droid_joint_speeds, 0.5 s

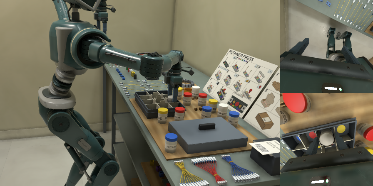R joints 82 62 -87 107 -95 87 53, 438 -298 73, 0 0 -100, -16 -99 0, 54. L joints 13 128 26 132 -37 90 -134, 240 258 324, 0 0 -100, 0 -100 0, 110. Torso joints 345. Base. Camera -271 -1431 566, 40 85 -34, 91 -41 4

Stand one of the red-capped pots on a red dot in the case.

[0.13, -0.17, 0.09, -0.23, 0.10, 0.18, -0.26, 0.44, 0.00, 0.00, 0.00, 0.00, 0.00, 0.00, 0.00, 0.00, 0.000, 0.000, 0.000, 0.000]
